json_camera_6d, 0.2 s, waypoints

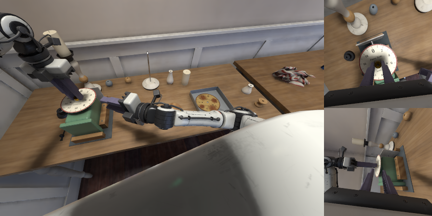R -223 -20 442, -90 -19 40, 19 64 74, 30. L -385 -51 484, 0 58 81, 100 0 0, 25. Base. Head -22 54. Camera 534, 0 -59 -81
{"right": {"position": [-0.223, -0.020, 0.442], "rotation": [0.395, -0.744, 0.538, 0.193, 0.640, 0.744], "gripper": 0.030}, "left": {"position": [-0.385, -0.051, 0.484], "rotation": [-0.004, -0.812, 0.584, 1.000, -0.002, 0.003], "gripper": 0.025}, "base": [0.000, 0.000, 0.000], "head": [-0.383, 0.944]}

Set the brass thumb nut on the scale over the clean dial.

{"right": {"position": [-0.223, -0.020, 0.442], "rotation": [0.395, -0.744, 0.539, 0.193, 0.640, 0.743], "gripper": 0.030}, "left": {"position": [-0.385, -0.051, 0.484], "rotation": [-0.003, -0.812, 0.584, 1.000, -0.002, 0.003], "gripper": 0.001}, "base": [0.000, 0.000, 0.000], "head": [-0.383, 0.943]}
